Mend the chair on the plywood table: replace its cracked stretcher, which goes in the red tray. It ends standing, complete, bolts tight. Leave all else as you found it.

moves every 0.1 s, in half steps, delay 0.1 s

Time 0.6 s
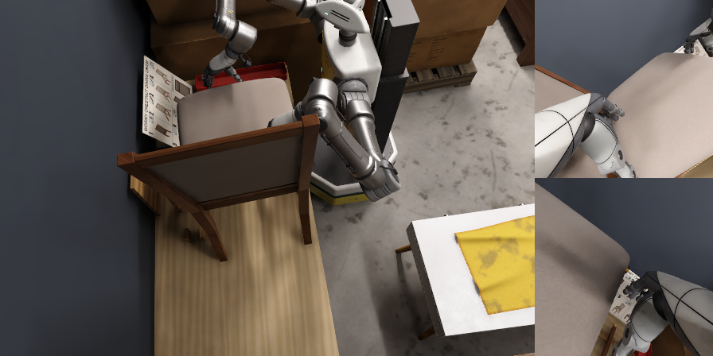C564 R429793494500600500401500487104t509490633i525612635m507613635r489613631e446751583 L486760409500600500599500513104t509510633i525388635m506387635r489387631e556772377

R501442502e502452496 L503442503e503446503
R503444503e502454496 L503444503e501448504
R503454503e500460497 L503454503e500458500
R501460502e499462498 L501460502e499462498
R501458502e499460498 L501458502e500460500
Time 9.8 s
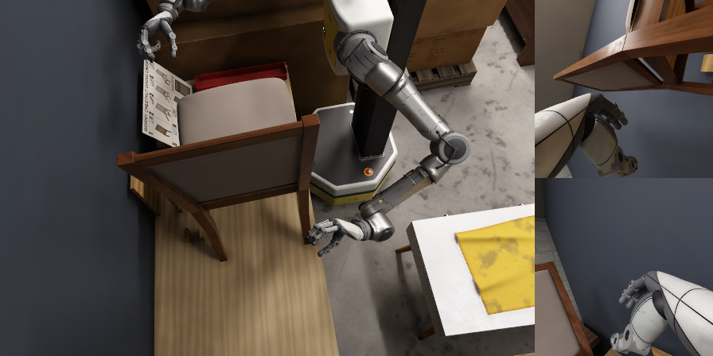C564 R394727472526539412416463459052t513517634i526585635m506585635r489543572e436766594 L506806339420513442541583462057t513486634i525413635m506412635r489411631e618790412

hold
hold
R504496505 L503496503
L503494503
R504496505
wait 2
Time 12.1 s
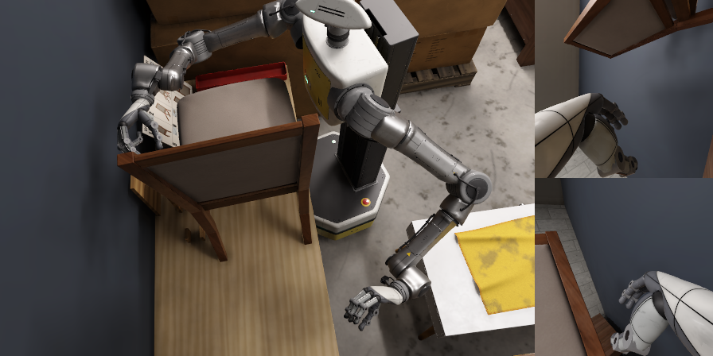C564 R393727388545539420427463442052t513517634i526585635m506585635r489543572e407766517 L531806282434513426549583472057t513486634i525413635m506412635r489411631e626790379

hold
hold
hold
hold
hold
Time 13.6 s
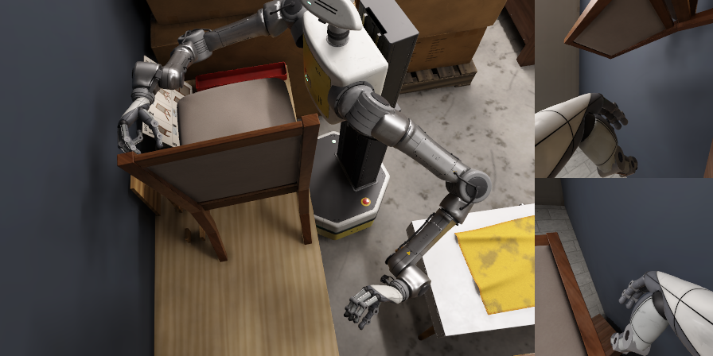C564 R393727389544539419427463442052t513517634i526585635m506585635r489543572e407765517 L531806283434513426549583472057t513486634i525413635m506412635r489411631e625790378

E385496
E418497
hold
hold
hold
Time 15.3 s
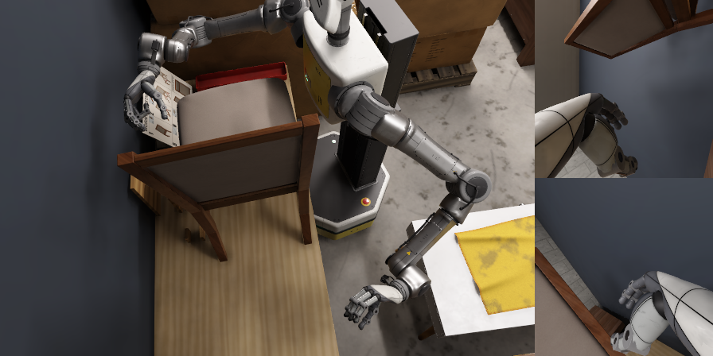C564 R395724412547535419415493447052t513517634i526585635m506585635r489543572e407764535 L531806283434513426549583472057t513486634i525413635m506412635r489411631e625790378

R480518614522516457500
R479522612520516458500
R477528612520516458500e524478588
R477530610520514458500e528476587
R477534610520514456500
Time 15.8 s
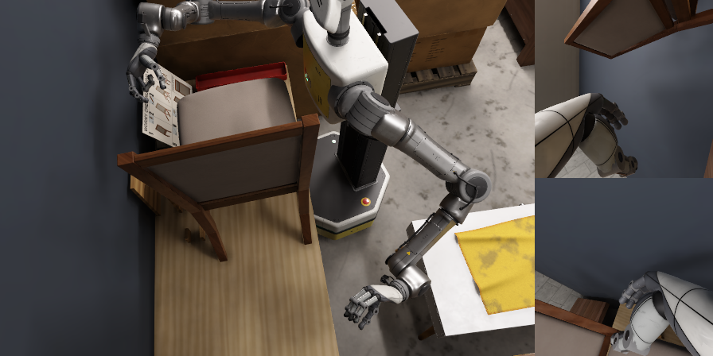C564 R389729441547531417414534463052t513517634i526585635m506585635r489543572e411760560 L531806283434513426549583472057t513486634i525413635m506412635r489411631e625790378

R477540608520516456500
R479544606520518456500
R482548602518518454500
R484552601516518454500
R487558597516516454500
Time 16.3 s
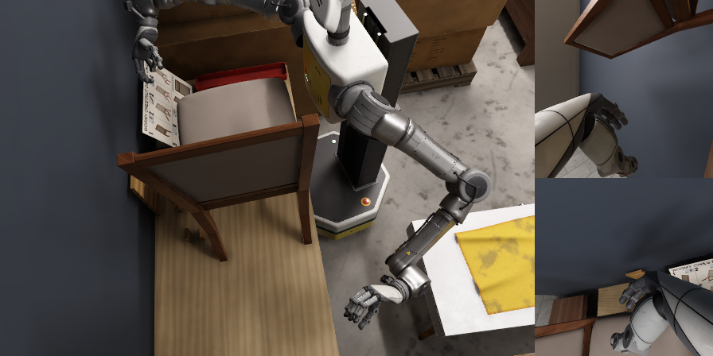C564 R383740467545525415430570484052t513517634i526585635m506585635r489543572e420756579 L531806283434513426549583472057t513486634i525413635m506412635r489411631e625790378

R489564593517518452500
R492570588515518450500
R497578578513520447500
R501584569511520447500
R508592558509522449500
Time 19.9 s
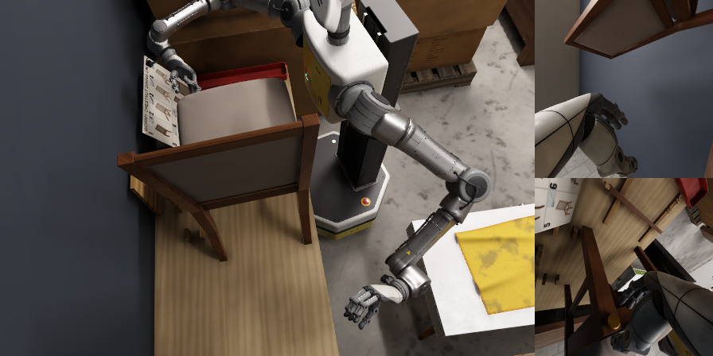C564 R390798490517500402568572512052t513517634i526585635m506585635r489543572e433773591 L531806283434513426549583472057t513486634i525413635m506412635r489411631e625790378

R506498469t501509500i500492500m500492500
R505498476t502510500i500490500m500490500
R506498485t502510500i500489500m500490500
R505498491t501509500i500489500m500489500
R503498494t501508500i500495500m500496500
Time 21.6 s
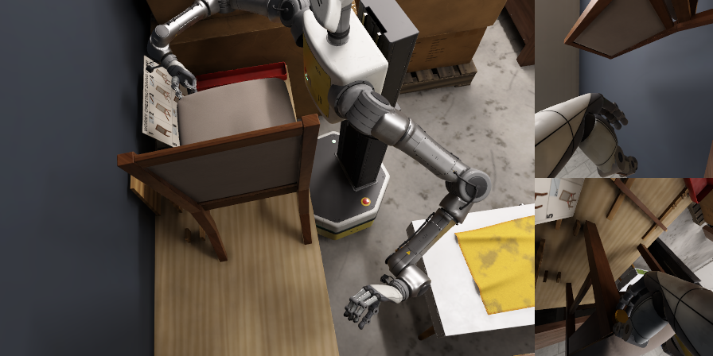C564 R391798483518500402566574512019t515532634i526567635m506566634r489544564e431774588 L531806283434513426549583472057t513486634i525413635m506412635r489411631e625790378

R502498498492500541500t504537484r500501498
R502498500491500553500t504537484
R502500500489500567500t503537484r500502499
R502500500486500587500t503537484
R500500500482502601500t503537484
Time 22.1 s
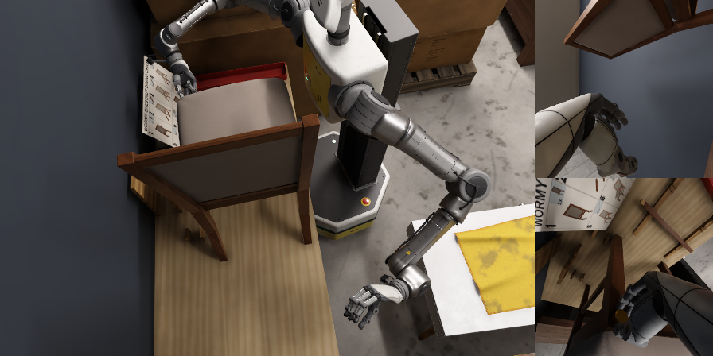C564 R391798483518500402531595506019t515531634i526567635m506566634r489546561e437773595 L531806283434513426549583472057t513486634i525413635m506412635r489411631e625790378

R500500500481502606500t503537484
R500500500481500608500t503537484e569544538
R502498500479500610500t503537484i497481493
R502498498479500610500t503537484
R502498498479500610500t503537484
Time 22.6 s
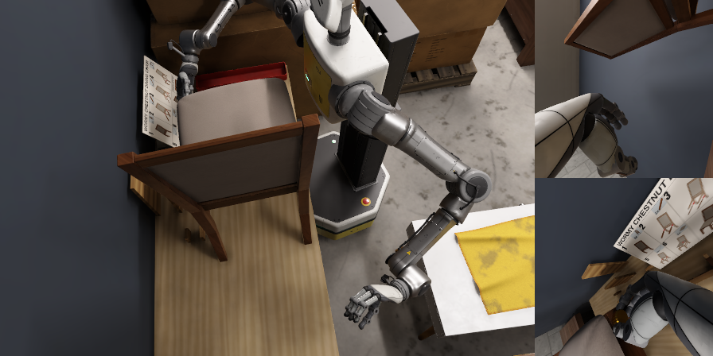C564 R391799483518500402441580490019t515531634i526567635m506566635r489547560e453781605 L531806283434513426549583472057t513486634i525413635m506412635r489411631e625790378

R504498499479502610500t503537484
R504498499477502610500t503536484
R502498498479500610500t503536484
R502498500479500608500t503535485
R502498500479500608500t503535485
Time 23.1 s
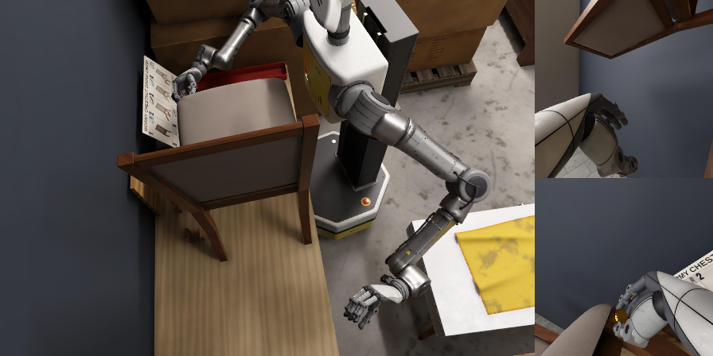C564 R391798483518501402402493482018t515532634i526567635m506566635r489547560e466801601 L531806283434513426549582472057t513486634i525413635m506412635r489411631e625790378

R502498500479500608500t503535485e458528454
R504498501479500610500t502535485m500484493
R504500501481498608500t502535485i497482493m500485493
R504500501481498608500t502534486
R504498499481498608500t502533486i496482493
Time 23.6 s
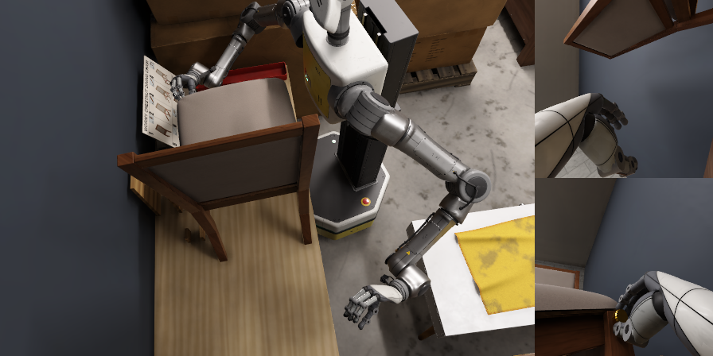C564 R391798483517500401452413492018t515532634i527567635m507566635r489547560e455807589 L531806283435513426549582472057t513486634i525413635m506412635r489411631e625790378

R504498499481498608500t502533486
R504498499483498609500t502532487i496483493
R504500499483498609500t502533487
R502500500483498609500t502533486i497482493
R502500500483498609500t502534486
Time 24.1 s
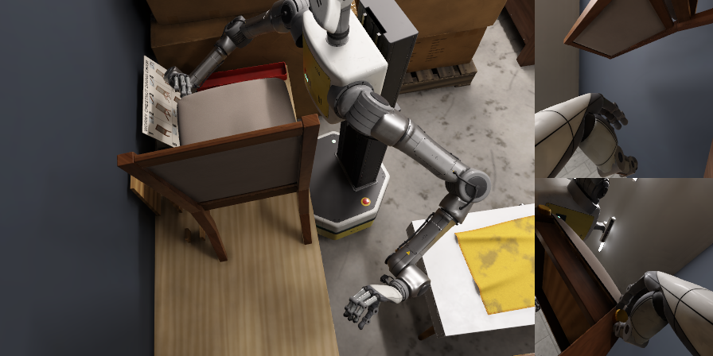C564 R391798483517499401546412508018t515532634i526566635m506566635r489547560e439807572 L531806283435513426549582472057t513486634i525413635m506412635r489411631e625790378

R504500499483500609500t502534486
R502500500483500609500t502534486
R502500500483500609500t502534486
R502500500483500611500t502534486
R502500500483500609500t502534486e498458542
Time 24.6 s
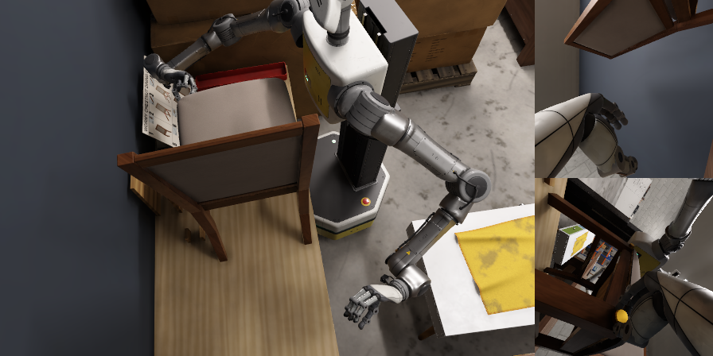C564 R391798483517499401598492517018t515531634i527566635m507566635r489547560e430797569 L531806283434513426549583472057t513486634i525413635m506412635r489411631e625790378

R502500500483500609500t502534486
R502500500483500609500t502534486
R502500500483500609500t502534486
R502498500481502608500t502535486
R502498500481502608500t502535485
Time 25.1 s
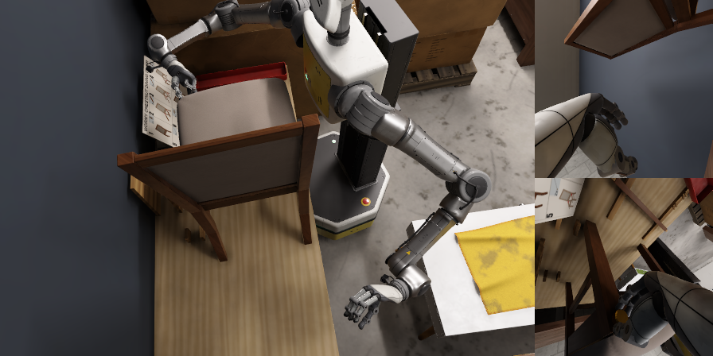C564 R391799483518500402560579511018t515531634i527566635m507566635r489547560e433790582 L531806283434513426549583472057t513486634i525413635m506412635r489411631e625790378

R502498500481502608500t502535485
R502498500481500608500t502535485
R502498500481500608500t502535485
R502498500479502608500t502535485
R502498500479502608500t502535485
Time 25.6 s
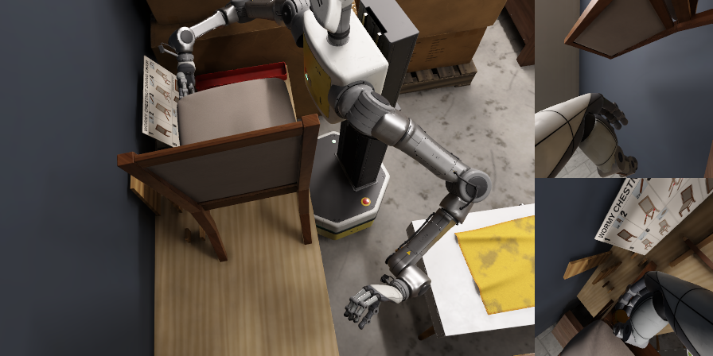C564 R391799483519501402467594494018t515531634i527566635m507566635r489547560e449796594 L531806283434513426549583472057t513486634i525413635m506412635r489411631e625790378

R502496500479502606500t502535485e595606471
R504496499478500604500t502535486
R504498501478500600500t502535486i495482493
R504498501480502584500t502534486
R504498501485502567500t502534486
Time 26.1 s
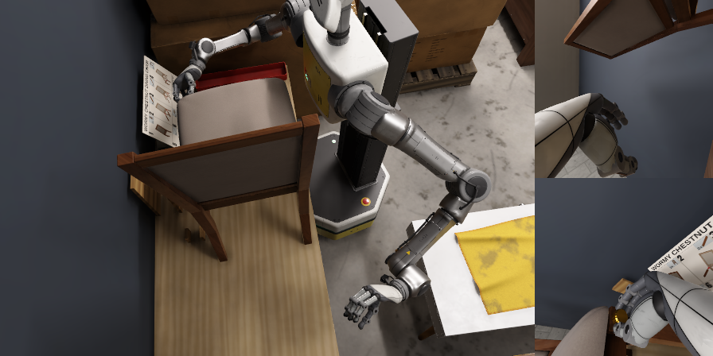C564 R391799483519501402405526482018t516532634i527567635m507567635r489547560e472822584 L531806283434513426549582472057t513486634i525413635m506412635r489411631e625790378

R502498500488502541500t502534485i497480492
Rt502535485m499483492
Rt502535485
Rt502535485
Rt502530489i496483494m500486494
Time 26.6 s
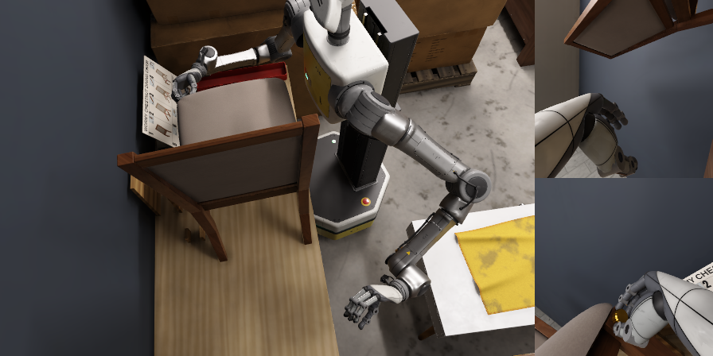C564 R391799483517501402402493483018t516532634i527567635m505566635r489547560e480833570 L531806283434513426549583472057t513486634i525413635m506412635r489411631e625790378

Rt500513497i498493498m501494498
Rt500499500i500501500m501500500
Rm500501500
hold
Rt500500499i500500499m500501500
Rt500498500i500502500m500502500
R502498502t499495500i500507500m500506500r500499502
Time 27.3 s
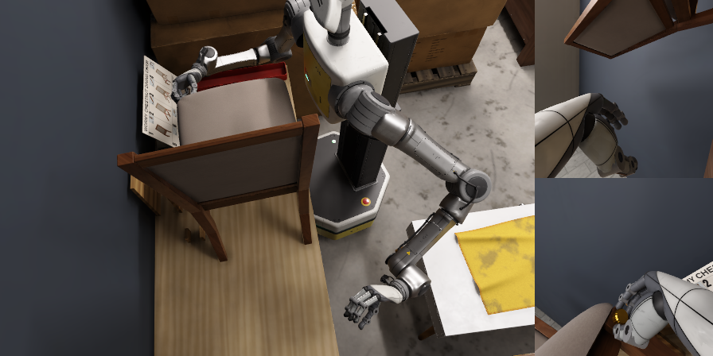C564 R391799483517500402402493483023t515530633i527569635m506569635r489547560e480833570 L531806283434513426549583472057t513486634i525413635m506412635r489411631e625790378

Rt499492500i499511500m500511499r500498505
Rt498491501i499515500m501512500r500499506
Rt499492500i498510500m501510500r500499506
Ri499504500m501505500r500499505
Rt500498500r500499504
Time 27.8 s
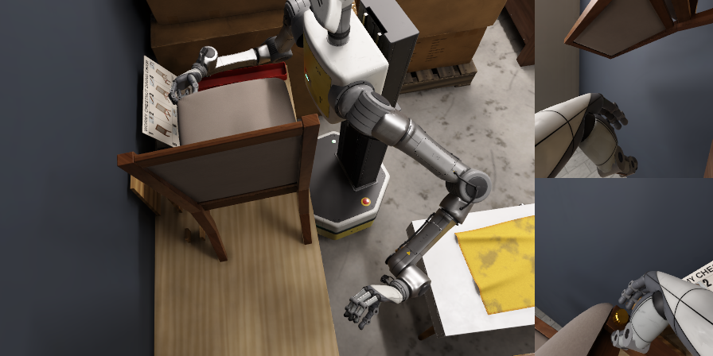C564 R391798483517500402402493483049t513519634i526585635m506583635r489545568e480833570 L531806283434513426549583472057t513486634i525413635m506412635r489411631e625790378

Ri500499500r500499503
hold
R501498506
R500498514
R496498530
R494500546500500498500
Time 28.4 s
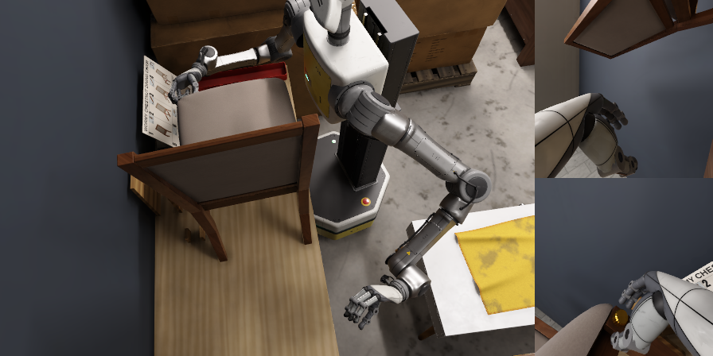C564 R391798484517500402402493483050t513518634i526584635m507584635r489543571e480833570 L531806283434513426549583472057t513486634i525413635m506412635r489411631e625790378

R495500538506502469500
R500498518515504431500
R503496505521506408500
R502498502520506398500
R500498502519506394500e408362570
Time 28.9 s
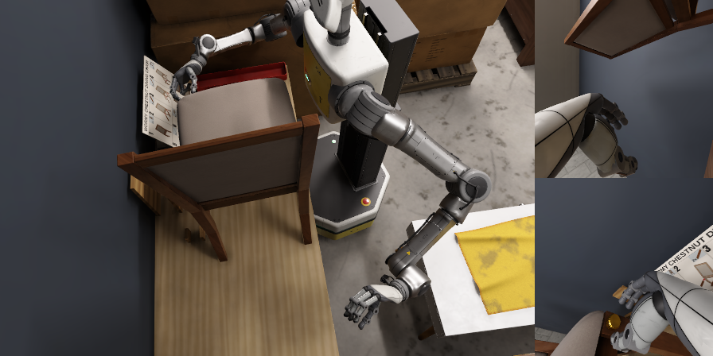C564 R390798490516502401407534486050t513518634i526584635m507584635r489543571e473816592 L531806283434513426549583471057t513486634i525413635m506412635r489411631e625790378

R500498502519506390500
R499498504522506388500
R501498504520506386500
R502498502518506385500
R502496500516504387500
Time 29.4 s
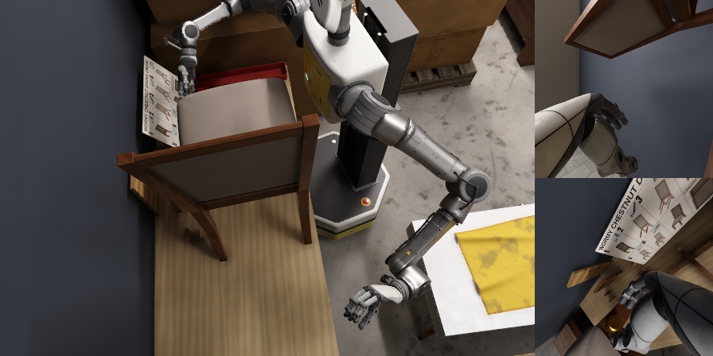C564 R390799490512504401479598501050t513518634i526584635m507584635r489543571e450788600 L531806283435513426549583472057t513486634i525413635m506412635r489411631e625790378

R502496498516504387500
R502496498514504387500
R502496498514504387500
R502498498512506387500
R502498498512506387500
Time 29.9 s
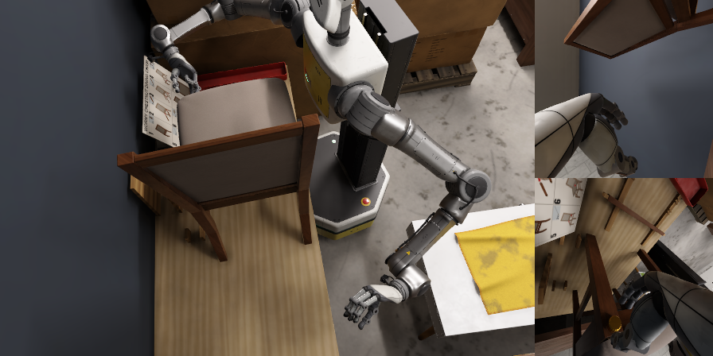C564 R390799491510506401572568512050t513518634i526584635m507584635r489543571e435784587 L531806283435513426549583472057t513486634i525413635m506412635r489411631e625790378

R502498498512506387500
R502498498510506386500
R502498498510508386500
R502498498509508388500
R504500499510510386500
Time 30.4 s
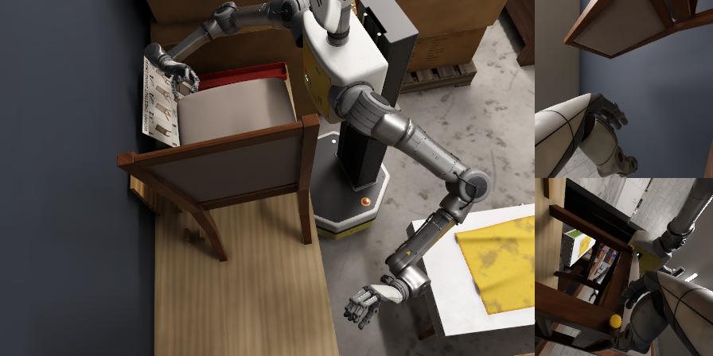C564 R390798490511508401596472508050t513518634i526584635m507584635r489543571e432793577 L531806283434513426549583472057t513486634i525413635m506412635r489411631e625790378

R502500500508510386500
R502500500508510386500
R502500500508510386500
R502500500508510386500
R502500502508510386500
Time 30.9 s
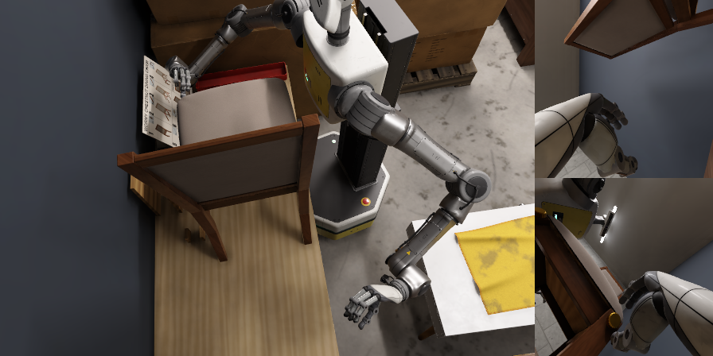C564 R390798490512508401526404495050t513518634i526584635m507584635r489543571e444802584 L531806283434513426549583472057t513486634i525413635m506412635r489411631e625790378

R502500502510510386500
R502498502512510387500
R502498502512512385500
R502500500512512385500
R504500501512510387500
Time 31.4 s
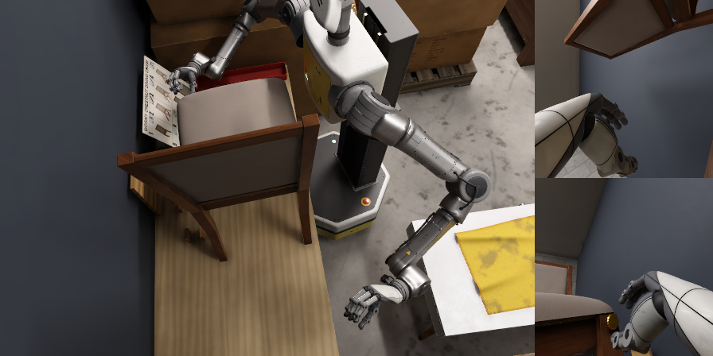C564 R389798490512507401431429487050t513518634i526584635m507584635r489543571e461799600 L531806283434513426549583472057t513486634i525413635m506412635r489411631e625790378

R504500499512508387500
R506500501512506387500
R506500503514506387500e507512495
R502498502513506389500
R498498502515506389500
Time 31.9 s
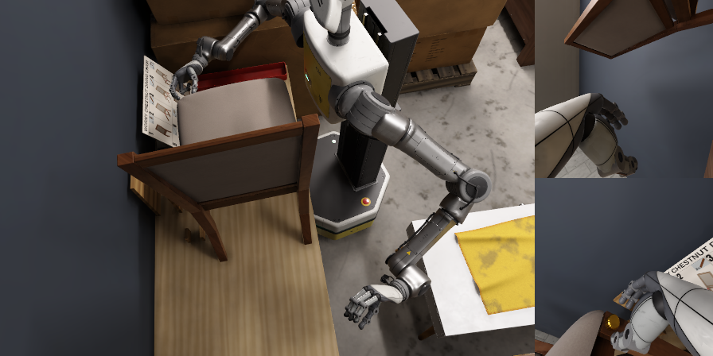C564 R390798490513504401404525489050t513518634i526584635m507584635r489543571e472802604 L531806283434513426549583472057t513486634i525413635m506412635r489411631e625790378

R500500502516504387500
R500500502516502387500
R500500502516502387500
R500498502516500387500
R500496502514498387500
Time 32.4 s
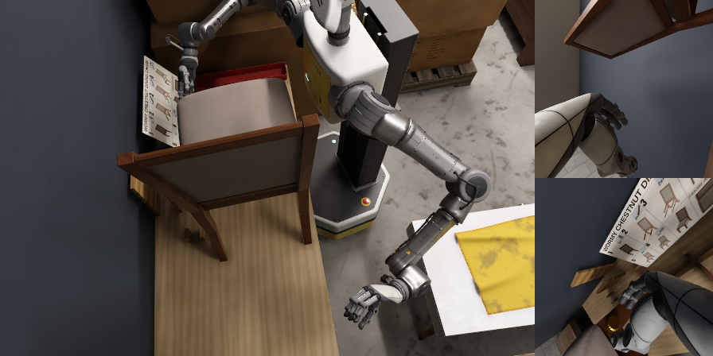C564 R390799490512503401472596500050t513518634i526584635m507584635r489543571e453781605 L531806283435513426549583472057t513486634i525413635m506412635r489411631e625790378

R500496502514496387500
R498498500514494387500
R496498512509492406500
R493498535505494450500
R492500545
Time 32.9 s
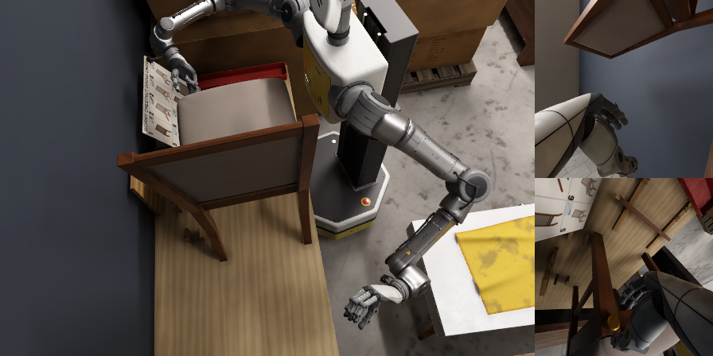C564 R390798491516500401564576511050t513518634i526584635m507584635r489543571e435777592 L531806283435513426549583472057t513486634i525413635m506412635r489411631e625790378

R496498530
hold
hold
hold
hold
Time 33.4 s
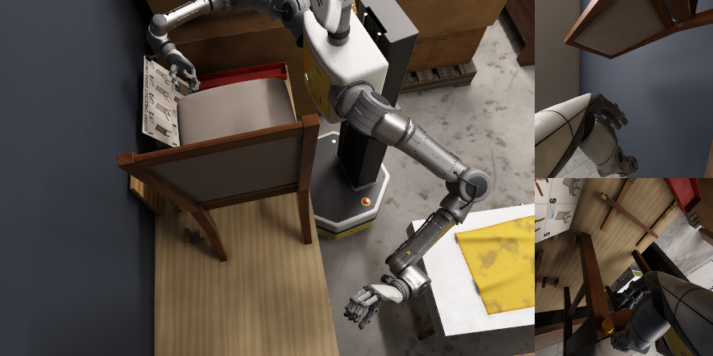C564 R389798497518500402568572512050t513518634i526584635m507584635r489543571e435776592 L531806283435513426549583472057t513486634i525413635m506412635r489411631e625790378

hold
B495501500
B486502500
B475504500
B465506500
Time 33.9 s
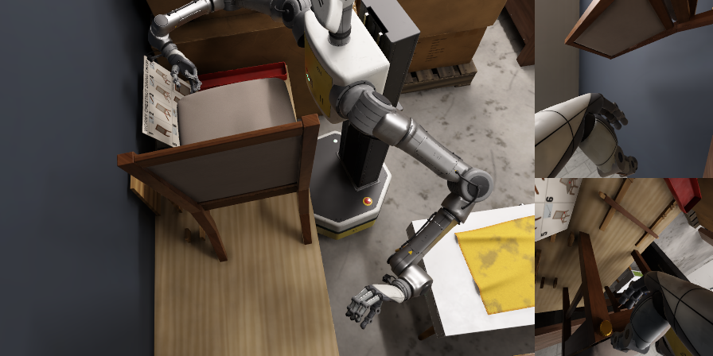C564 R392799497518500402568572512050t513518634i526584635m507584635r489543571e438776593 L534806283435513426549582472057t513486634i525413635m506412635r489411631e627790379

B455507499
B447508499
B440510500
B435511500
B432511499
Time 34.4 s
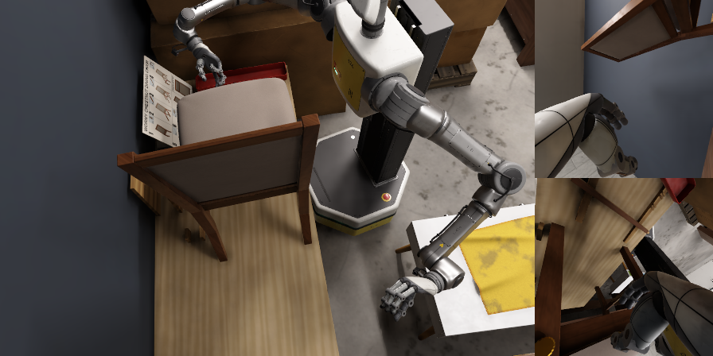C564 R418799503518500402568572512050t513518634i526584635m507584635r489543571e462776598 L561806289434513426549582471057t513486634i525413635m506412635r489411631e651790383

B430511499
B431511500
B434511500
B438510499
B444509499
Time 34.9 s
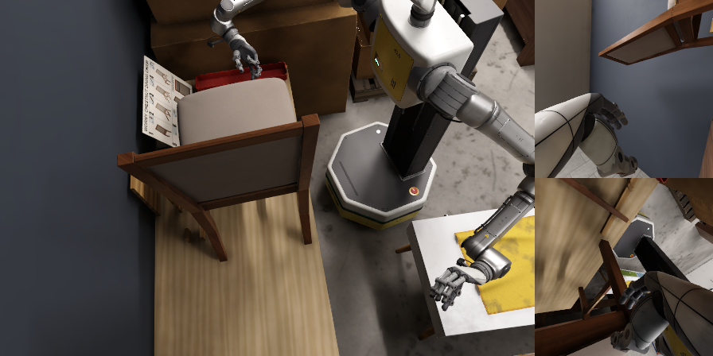C564 R454798510517500402568573512050t513518634i526584635m507584635r489543571e497776604 L596806295434513426549583471057t513486634i525413635m506412635r489411631e686790389

B452507500
B461506500
B471505500
B482503500
hold
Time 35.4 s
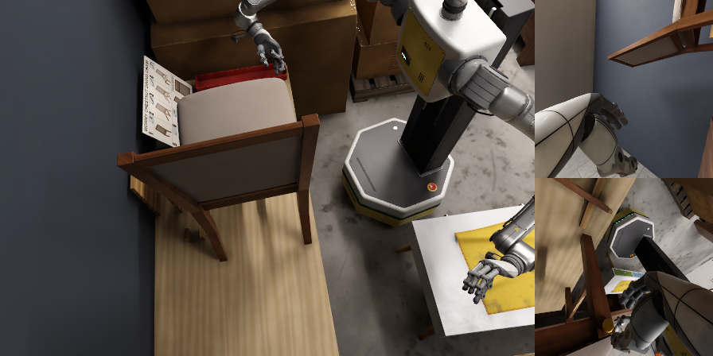C564 R475798514517500401568573512050t513518634i526584635m507584635r489543571e521776609 L617806299434513426548583471057t513486634i525413635m506412635r489411631e710790394

hold
hold
hold
hold
R506496499
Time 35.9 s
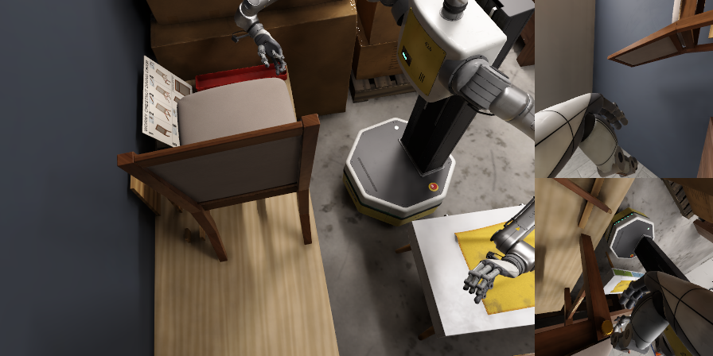C564 R475799514517500402568572512050t513518634i526584635m507584635r489543571e523776609 L617806299434513426549582471057t513486634i525413635m506412635r489411631e711790394

R506498485
R506498469
R508498459
R509496461500500498500
R509498477
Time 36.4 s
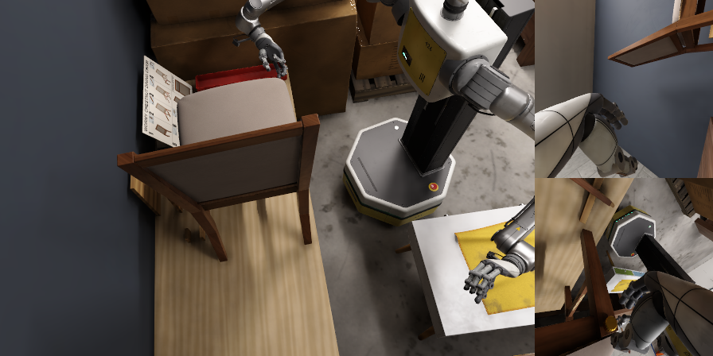C564 R477798507518500402568572512050t513518634i526584635m507584635r489543571e521777607 L617806299434513426549583471057t513486634i525413635m506412635r489411631e711790394

R505498493
hold
hold
R504498488t501504500i500497500m500497500
R506498473t501507500i500493500m500494500
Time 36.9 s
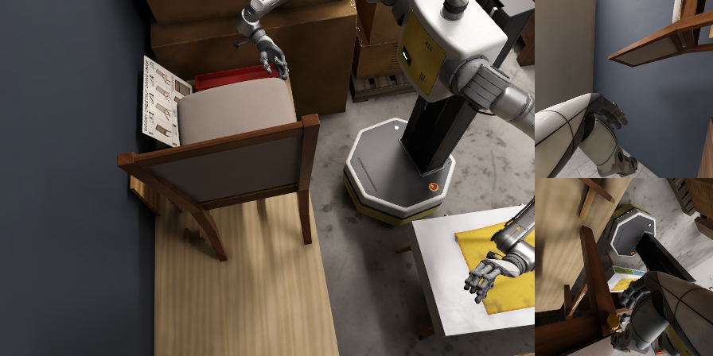C564 R477798505517500402569572512050t513518634i526584635m507584635r489543571e520778606 L617806299434513426549583471057t513486634i525413635m506412635r489411631e711790394

R506498469t502510500i500490500m500491500
R505498474t502511500i500489500m500490500
R506500483t502510500i500489500m500489500
R505500491t501504500i500499500m500496500
R503498496t501509498i499496499m500497499r500500499
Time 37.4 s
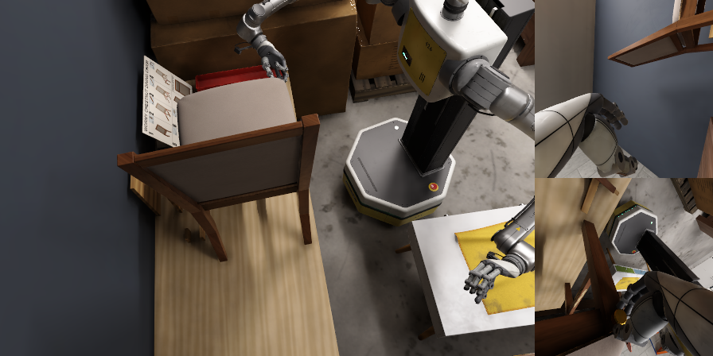C564 R479798498518500402569572512023t515530635i526570636m507570635r489543571e518779603 L617806299434513426549583471057t513486634i525413635m506412635r489411631e711790394

Rt502524491i498490496m499492496r500500497
Rt504536484i497482493m499486493
Rt504535484r500500497
Rt504536484i497480493m500487494r500500497
Rt504535485r500500497
Rt503535485r500500497
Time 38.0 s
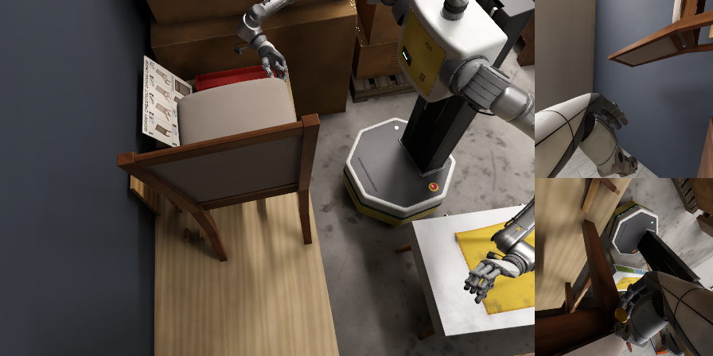C564 R479798498517500402568572512019t516533633i525570635m506567633r489543567e518779602 L617806299434513426549583471057t513486634i525413635m506412635r489411631e711790394

Rt503535485i498479493r500501497
Rt503535485r500501497
R502500500500500502500t503535485r500501497
R502500500499500510500t503535484m499487495
R502500500495500520500t503535484i496480493r500501498
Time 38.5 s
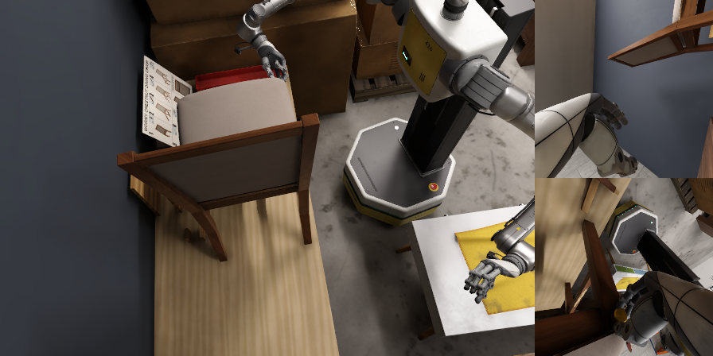C564 R479798498518500402568572512018t516533634i527569635m507567633r489545562e518779603 L617806299434513426549583471057t513486634i525413635m506412635r489411631e711790394

R502500500494500531500t503535484
R502500500492500541500t503535484r499502499
R502500500491500553500t503535484i497479492
R502500500487500567500t503535484
R500500500484500587500t503535484
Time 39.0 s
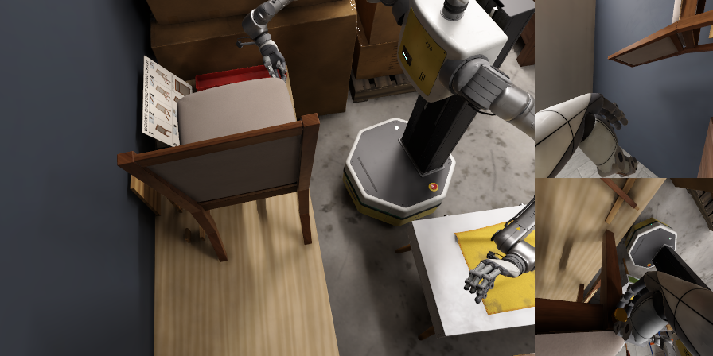C564 R479798498518500402543590508018t516533633i525570635m505566634r489547560e522779607 L617806299434513426549583471057t513486634i525413635m506412635r489411631e711790394

R500500500481502600500t503535484
R500500500480502606500t503535484e571540542
R500498500480500608500t502535484
R500496500479500610500t502535484
R500496500477500610500t502535484
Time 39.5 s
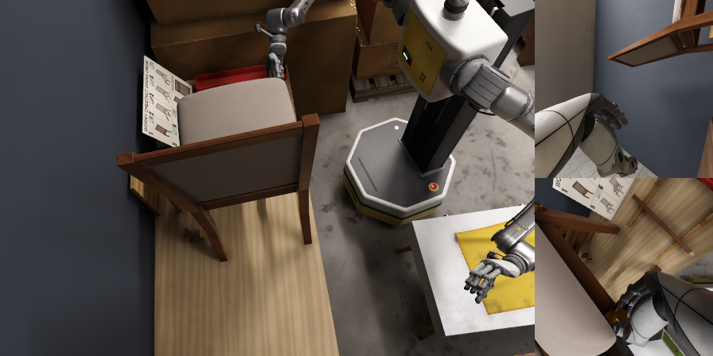C564 R479798498518501402458591493018t516533633i526569635m505566634r488547560e537786618 L617806299434513426549583471057t513486634i525413635m506412635r489411631e711790394

R500496500477502610500t502535484
R502496500478502608500t502535484
R502494500478500608500t502535484
R502494500478500608500t502535485m501488494
R502494502478500608500t501535485
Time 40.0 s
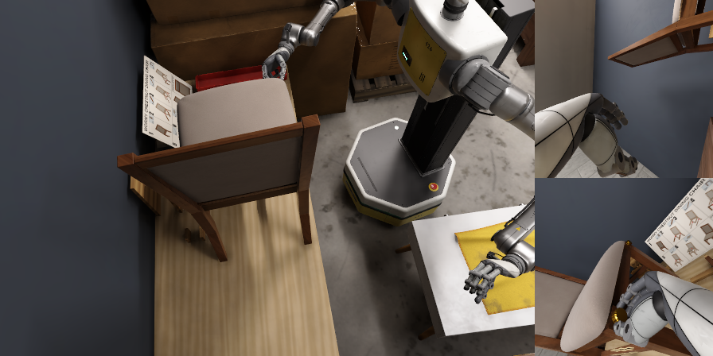C564 R478799498518501402403513482018t516533633i525570635m505566634r488547560e554805616 L617806299434513426549582471057t513486634i525413635m506412635r489411631e711790394

R502494502479500610500t501535484e443474486
R502492502479500610500t501535484
R506492503479498608500t501535484
R506494503480496608500t501535484
R506494503480496608500t501536484
